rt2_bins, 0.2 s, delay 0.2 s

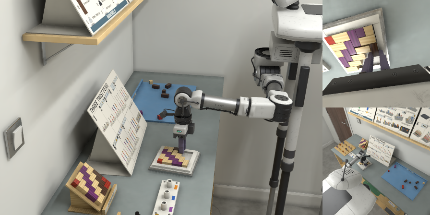R 567 406 898, -1 0 -100, -10 -100 0, 18. Base. Camera 394 1885 1780, 16 -89 -43, -98 -18 1

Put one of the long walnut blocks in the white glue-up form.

0 128 128 128 129 128 128 190 128 128 128
